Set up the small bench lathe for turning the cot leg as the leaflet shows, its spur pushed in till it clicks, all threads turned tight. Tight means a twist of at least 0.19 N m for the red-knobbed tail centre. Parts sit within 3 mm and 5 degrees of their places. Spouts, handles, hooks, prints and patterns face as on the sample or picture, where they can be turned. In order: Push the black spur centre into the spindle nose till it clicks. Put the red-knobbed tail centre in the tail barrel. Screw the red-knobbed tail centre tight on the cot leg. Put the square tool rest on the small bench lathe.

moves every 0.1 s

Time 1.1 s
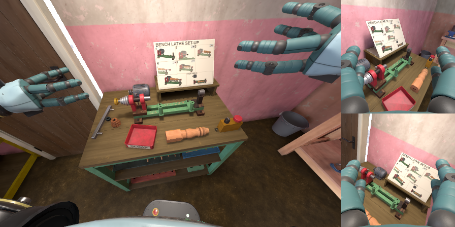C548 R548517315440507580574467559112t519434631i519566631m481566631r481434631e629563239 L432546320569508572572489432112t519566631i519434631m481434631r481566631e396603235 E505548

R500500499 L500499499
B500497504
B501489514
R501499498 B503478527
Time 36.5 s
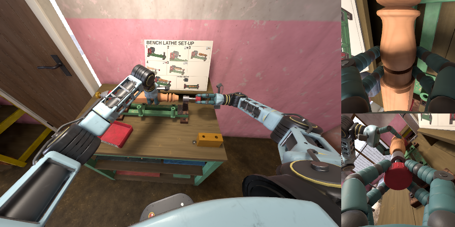C549 R541609371400501506505571570019t519483630i519518630m481518630r481482630e601579297 L481608374508588546495547412046t519531630i519469631m481471631r481528630e437573283 E484549

R484499499i502472486m502470484r502530484
R487498499i502472486m502471484r502530484
R490498499i502472486m502471484r502529484
R493498499i502472486m502471484r502529484
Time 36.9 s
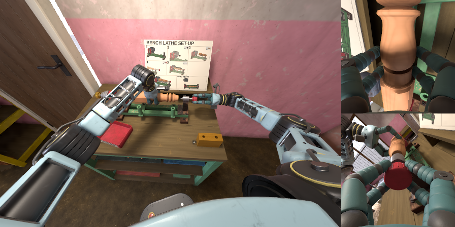C549 R537610372400501506505571570019t519483630i519518630m481518630r481482630e600580297 L480608374508588546495547412046t519531630i519469631m481471631r481528630e437573283 E484549

Ri502472486m502470484r502530484
Ri502472486m502470484r502530484
Ri502472486m502470484r502530484
Ri502472486m502470484r502530484
Ri502472486m502470484r502530484
Ri502472486m502470484r502530484
R497498498489501501500i502472486m502471484r502530484
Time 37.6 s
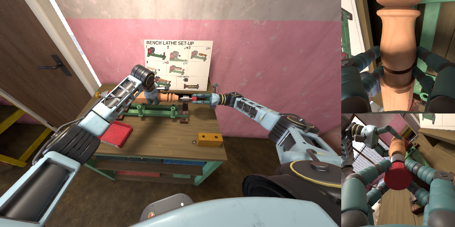C549 R536610372400501506504571570019t519482630i519518630m481518630r481482630e599580297 L480608374508588546495547412046t519531630i519469631m481471631r481528630e437573283 E484549

R497498498468501502500i502472486m502471484r502530484
R497498498447501503500i502472486m502470484r502530484e499493505
R497498498434501503500i502472486m502470484r502530484
R497498498428501504500i502472486m502470484r502530484
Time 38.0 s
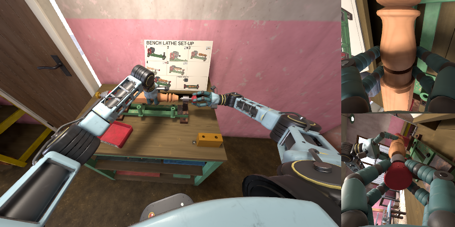C549 R536610371400501506502597526019t519483630i519518630m481518630r481482630e600579298 L480608374508588546495547412046t519531630i519469631m481471631r481528630e437573283 E484549

R497498498426501504500i502472486m502470484r502530484
R497498498426501504500i502472486m502470484r502530484
R497498498426500504500i502472486m502470484r502530484
R497498498426501504500i502472485m502470483r502530484
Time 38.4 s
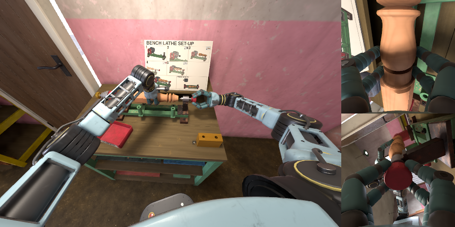C549 R536610371400501506498587450019t519482630i519518630m481518630r481482630e600577299 L480609374508588546495547412046t519531630i519469631m481471631r481528630e437573283 E484549

R497498498425501504500i502472485m502470484r502530484
R497498498425501504500i502472486m502470484r502530484e498493506
R497498498425500504500i502472485m502470484r502530484
R497498498425500504500i502472485m502470484r502530484
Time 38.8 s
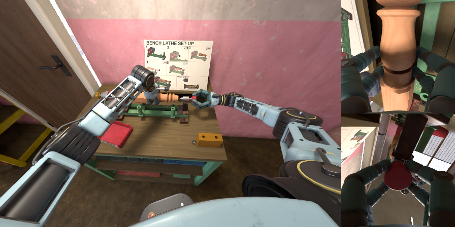C549 R536610371400500506494525403019t519482630i519518630m481518630r481482630e600575300 L480609374508588546495547412046t519531630i519469631m481471631r481528630e437573283 E484549

R497498498426500504500i502472486m502470484r502530484
R497498498426501503500i502472486m502470484r502530484
R497498498426501503500i502472485m502470484r502530484
R497498498425500504500i502472486m502470484r502530484
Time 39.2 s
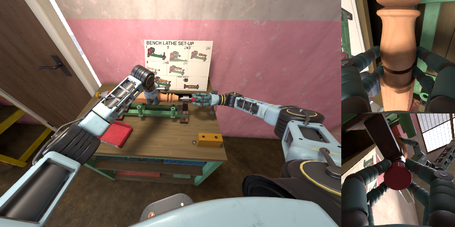C549 R536610371400501506494449414019t519482630i519518630m481518630r481482630e600573300 L480608374508588546495547412046t519531630i519469631m481471631r481528630e437573283 E484549

R497498498425500504500i502472486m502470484r502530484e495494507
R497498498425500504500i502472486m502470484r502530484
R497498498426500504500i502472486m502470484r502530484
R497498498426500504500i502472486m502470484r502530484
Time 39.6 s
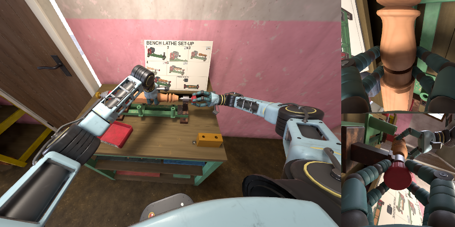C549 R535610371400501506498403476019t519482630i519518630m481518630r481482630e599571301 L480609374508588546495547412046t519531630i519469631m481471631r481528630e437573283 E484549

R497498498426500504500i502472486m502470484r502530484
R497499498425500504500t499508497i501485494m501484493r501516493
R497499498425500504500t500499500i500501500m500499500r500499500
R497499498425501504500t500501500i500499500m500499500r500501500e496495506
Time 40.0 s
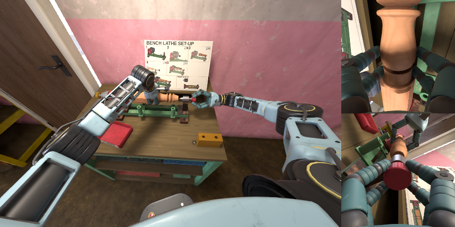C549 R535610372400500506503415552022t519481630i519519630m481519630r481480630e599570302 L480609374508588546495547412046t519531630i519469631m481471631r481528630e437573283 E484549

R497499498426501504500t500501500i500499500m500499500r500501500
R497499498426501504500t499501500i500497500m500497500r500502500
R497499498426500504500t499504499i500491498m500491498r500508498
R497499498426500504500t500502499i500496499m500496499r500504499
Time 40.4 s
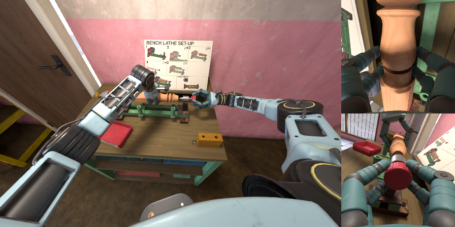C549 R535610372400501506506477597022t519481630i519519631m481519631r481480630e599568304 L480608374508588546495547412046t519531630i519469631m481471631r481528630e437573283 E484549

R497499498426500504500t501500500i500501500m500501500r500499500
R498499497437501503500t500498500i500503500m500503500r500497500e496494505
R501499497458501502500t500496500i500505500m500505500r500495500
R502499497490500500500t499491500i500509500m500509500r500491500
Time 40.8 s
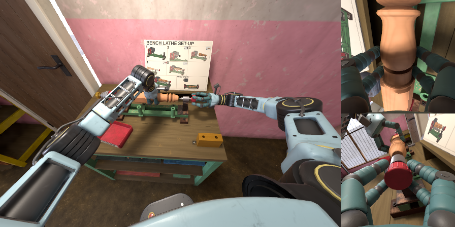C549 R535610371400501506506538592029t519478630i519523631m481523631r481477630e598566304 L480608374508588546495547412046t519531630i519469631m481471631r481528630e437573283 E484549

R502499498525500498500t499491500i500510500m500510500
R501498498552499497500i500507500m500506500
R500498498567499496500i500503500m500502500
R499498498574499496500
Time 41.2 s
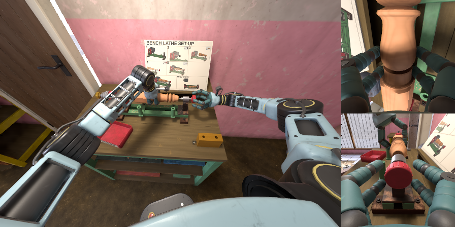C549 R536610371400501506505489599044t519470630i519530631m481530631r481470631e599567304 L480609374508588546495547412046t519531630i519469631m481471631r481528630e437573283 E484549

R499499498576499496500
R499499499577499496500
R499499499577499496500
R499499498576499496500e498506500
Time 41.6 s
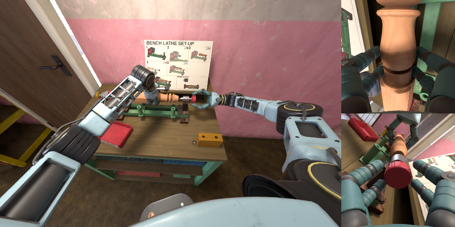C549 R536610371400501505503420560044t518470630i519530631m481530631r481470631e599569303 L480609374508588546495547412046t519531630i519469631m481471631r481528630e437573283 E484549

R499499498576500495500
R498498498577500496500
R498498498577500495500
R498499498577499495500
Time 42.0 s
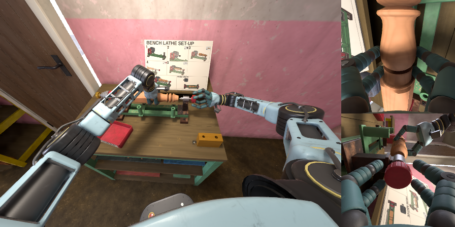C549 R536610371400501506498402483044t518470630i519530631m481530631r481470631e600571302 L480608374508588546495547412046t519531630i519469631m481471631r481528630e437573283 E484549

R499498498577499495500
R499498498577499496500e498505499
R499499498576499496500
R499499498576499496500
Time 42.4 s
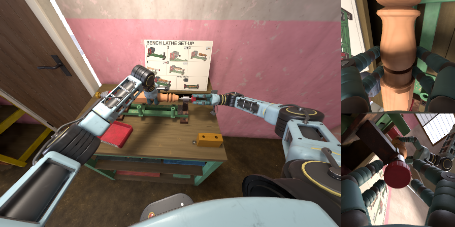C549 R536610371400501505495445416044t518470630i519530631m481530631r481470631e600572301 L480608374508588546495547412046t519531630i519469631m481471631r481528630e437573283 E484549

R499499498576500495500
R499499498577500495500
R499499498577500495500
R498498498577499495500
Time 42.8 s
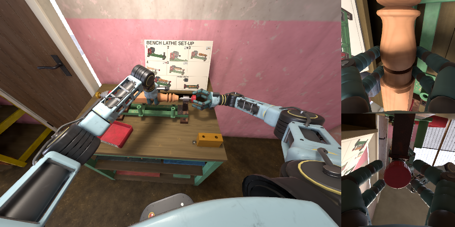C549 R536610371400501506495524403044t518470630i519530631m481530631r481470631e600574300 L480608374508588546495547412046t519531630i519469631m481471631r481528630e437573283 E484549

R498498499577499496500e496507500
R498499498577499496500
R499499498577499496500
R499499498576499496500
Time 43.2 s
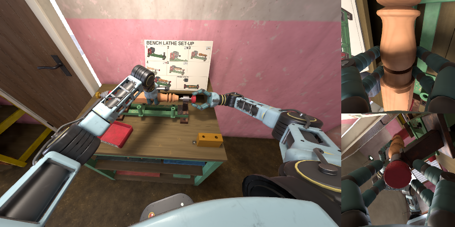C549 R536610371400501505498587452044t518470630i519530631m481530631r481470631e600576299 L480608374508588546495547412046t519531630i519469631m481471631r481528630e437573283 E484549

R499498498576500496500
R499498499576500496500e498506499
R499499498577500496500
R499499498577499495500
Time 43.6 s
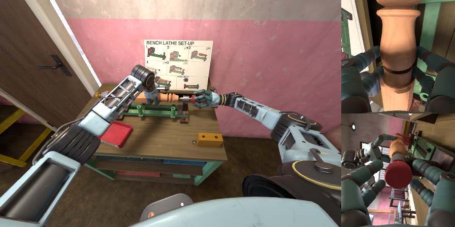C549 R536610371400501506502595530044t518470630i519530631m481530631r481470631e600578298 L480608374508588546495547412046t519531630i519469631m481471631r481528630e437573283 E484549

R498499498577499495500
R498499498564499496500t500510500i500490500m500490500r500510500
R498499498542500498500t500507499i500488498m500488498r500512498
R499498499521500499500t500503500i500497500m500497500r500503500
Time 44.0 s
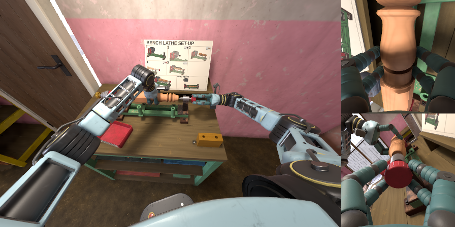C549 R536610371400501506505558581029t518477630i519522630m481522630r481478630e600580297 L480608374508588546495547412046t519531630i519469631m481471631r481528630e437573283 E484549

Rt500503501i500497501m500497501r500503501
R499498498t500511497i500483495m500484495r500515495
Rt500523491i500466484m500466484r500533484
Rt500525488i500463478m500463478r500537479
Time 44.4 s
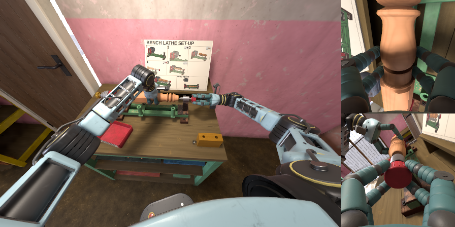C549 R536610371400501506505555583019t519482629i519518630m481517630r481483629e600580297 L481608374508588546495547412046t519531630i519469631m481471631r481528630e437573283 E484549

Rt500517493i500473486m500473486r500527487
Rt500510497i500482492m500482492r500518493
R499498498488500501500t499508498i500484494m500484494r500515495
R499498498466500502500t499507498i500485494m500485494r500514495
R499498498446500503500i500486495m500486495
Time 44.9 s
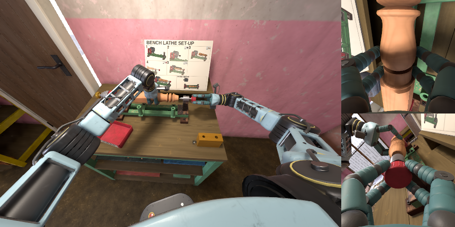C549 R536610371400501506505569572021t519481630i519518630m481518630r481482630e600580297 L481608374508588546495547412046t519531630i519469631m481471631r481528630e437573283 E484549

R499498498432501504500r500513495e499492505
R499498498427501504500t500507498i500487495m500487495
R499498498424501504500
R499498498424501504500t500506498
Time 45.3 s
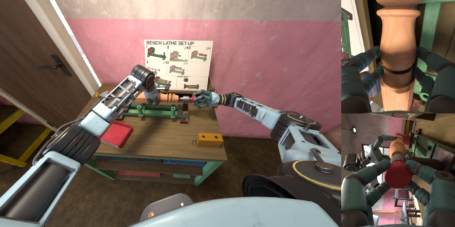C549 R536610371400501506501600503021t519481630i519519630m481518630r481482630e600578298 L481608374508588546495547412046t519531630i519469631m481471631r481528630e437573283 E484549

R499498498423501504500r500512496
R499499498424501504500
R499499498424501504500
R499499498424501504500
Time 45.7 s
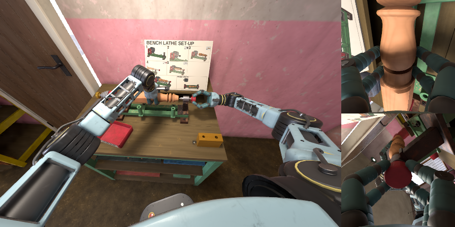C549 R536610371400500506496571429021t519481630i519518630m481518630r481482630e600576299 L481608374508588546495547412046t519531630i519469631m481471631r481528630e437573283 E484549

R499499498423501504500e498492506
R499499498423500504500
R499499498423500504500
R499499498423500504500i500488496m500488496
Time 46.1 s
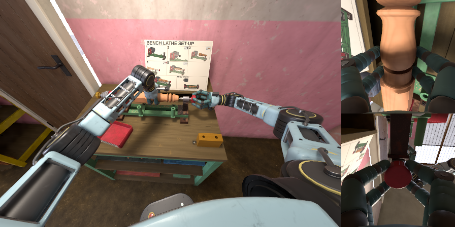C549 R536610371400500506494496400021t519481630i519518630m481518630r481482630e600574300 L481608374508588546495547412046t519531630i519469631m481471631r481528630e437573283 E484549

R499499498423500503500
R499499498424500503500
R499499497424500504500
R499499497424501504500
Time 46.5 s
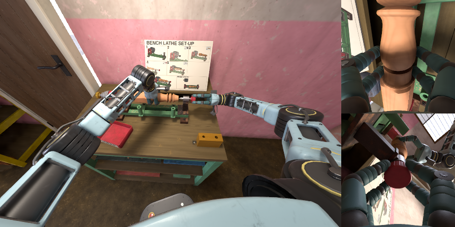C549 R536610371400500506496425434021t519481630i519518630m481518630r481482630e600572301 L481608374508588546495547412046t519531630i519469631m481471631r481528630e437573283 E484549

R499499497423501504500e498493504
R499499497423500504500
R499499497423500504500
R499499497424500504500
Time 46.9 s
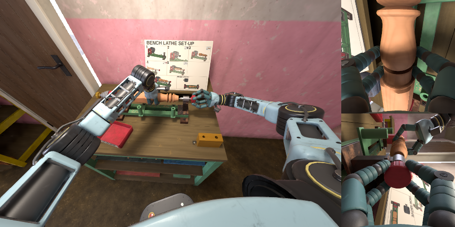C549 R536610371400501506500401510021t519481630i519519630m481518630r481482630e600570302 L481608374508588546495547412046t519531630i519469631m481471631r481528630e437573283 E484549

R499499497424500504500t499505499m501488496r501512496
R499499497424500504500i501489496m501488496r501511496
R499499497423500504500i501489496m501488496r501511496
R499499497423501504500i501489496m501489496r501511496e495493507
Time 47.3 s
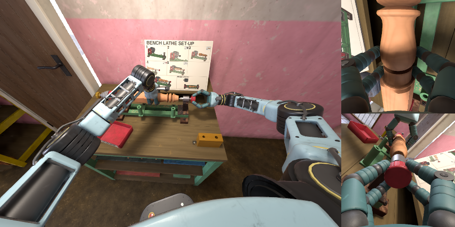C549 R536610371400501506504439580022t519481630i519519630m481518630r481482630e599569303 L481608374508588546495547412046t519531630i519469631m481471631r481528630e437573283 E484549

R499498497423501504500i501490496m501489496r501510496
R499498497423501504500t500502499i500495498m500495498r500505498
R499498497424501505500t500499500i500499500m500499500r500500501
R499498497436501504500t500498500i500502500m500502500r500498500
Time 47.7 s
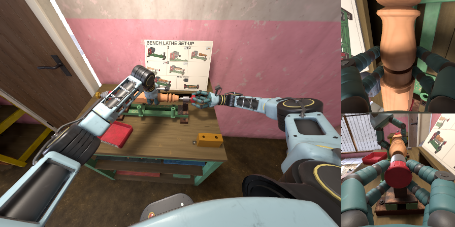C549 R536610371400501506506517598024t519480630i519520630m481520631r481481630e599567304 L481608374508588546495547412046t519531630i519469631m481471631r481528630e437573283 E484549

R498498497457500503500t500496500i500504500m500504500r500496500
R498498497490500501500t500491500i500509500m500509500r500491500
R498498498525500499500i500510500m500510500r500489500
R498499498552500497500t500494501i500509501m500509501r500492501
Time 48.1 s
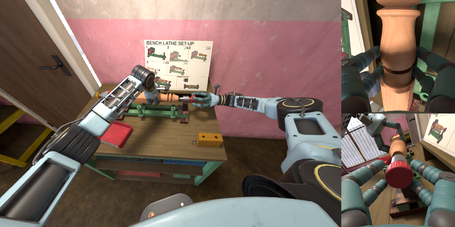C549 R535610371400500506506527596040t519472630i519528631m481528631r481472630e598566304 L480608374508588546495547412046t519531630i519469631m481471631r481528630e437573283 E484549

R499498498568499496500t500498501i500504501m500504501r500496501
R499498498574499495500i500501500m500501500
R499498498576499495500i500499500m500499500e499505500
R499499498576499495500
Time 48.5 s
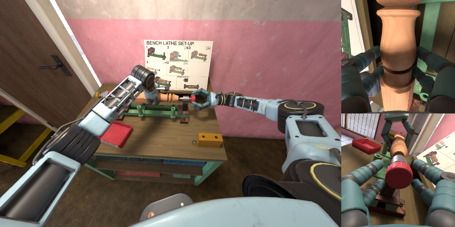C549 R535610371400501506505451587044t519471631i519530631m481530631r481470631e599568303 L480608374508588546495547412046t519531630i519469631m481471631r481528630e437573283 E484549

R498498499576499496500
R498499499577499496500
R499499498577499496500
R499499498577499496500 Lt500478495m501534486r501466486
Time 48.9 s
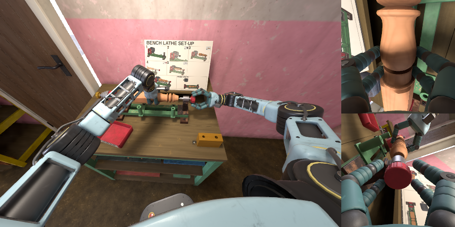C549 R535610371400500505501403524043t519471631i519530631m481530631r481470631e599570302 L480608374508588546495547412046t519531630i519469631m481471631r481528630e437573283 E484549

R499498498577500495500
R499499498577500495500e500505499
R498498498577500495500
R499498498576499496500
